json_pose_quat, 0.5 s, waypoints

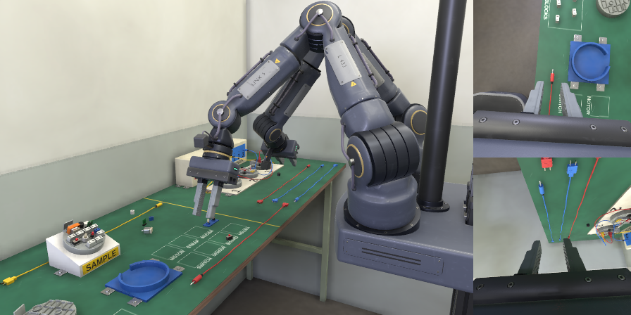R 411 -179 157, 0 -77 -64, 100 0 0, 34. L 410 332 160, 0 45 -89, 100 0 0, 26. Base. Camera -43 981 483, 48 -84 -24, -87 -49 -1
{"right": {"position": [0.411, -0.179, 0.157], "rotation": [0.301, 0.639, 0.641, -0.298], "gripper": 0.034}, "left": {"position": [0.410, 0.332, 0.160], "rotation": [0.164, -0.688, -0.688, -0.162], "gripper": 0.026}, "base": [0.000, 0.000, 0.000]}

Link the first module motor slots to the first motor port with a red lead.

{"right": {"position": [0.412, -0.180, 0.157], "rotation": [0.300, 0.640, 0.642, -0.298]}, "left": {"position": [0.411, 0.331, 0.160], "rotation": [0.165, -0.688, -0.688, -0.162]}, "base": [-0.004, 0.010, 0.000]}
